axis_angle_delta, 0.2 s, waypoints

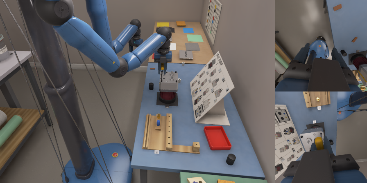R 431 168 1064, 0 -1 -100, -100 -3 0, 19. L 239 516 1003, 0 0 -100, 88 -47 0, 77. Base. Camera 413 -842 1650, -10 80 -59, 99 11 -3

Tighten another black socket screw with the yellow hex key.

right position: 0.0 0.0 1.1; rotation: 0.00 0.00 1.00 7.0; gripper: 0.0
left position: 0.0 0.0 0.0
base: 0.0 0.0 0.0
